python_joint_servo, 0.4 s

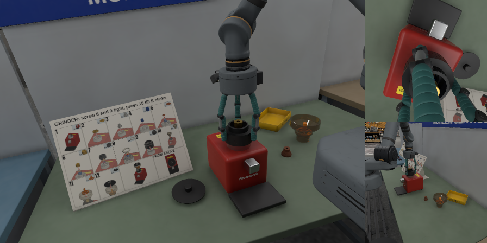R joints 21 -68 27 118 -9 40 152, 422 186 183, -1 1 -100, -91 42 1, 82. Torso joints 834. Base. Camera -139 465 542, 88 -18 -44, -25 -96 -12
arm.servo_j([0.358, -1.191, 0.476, 2.066, -0.161, 0.696, 2.647])
arm.gripper.move(0.082)
torso.move(0.834)
base.move(0.000, 0.000, 0.000)

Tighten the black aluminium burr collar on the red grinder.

arm.servo_j([0.358, -1.191, 0.475, 2.067, -0.161, 0.696, 2.648])
arm.gripper.move(0.097)
